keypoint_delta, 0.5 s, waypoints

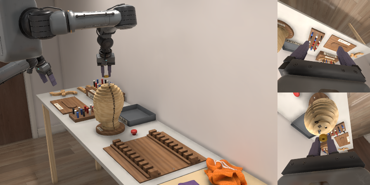R -201 489 1898, -7 93 35, -98 -1 -17, 25. L -558 558 2036, 25 94 24, -70 0 71, 94. Base. Camera 818, -1 30 95, 100 4 0

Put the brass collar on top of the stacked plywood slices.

R510497509477500497526501506 L501500500498500499498500499 B500500500
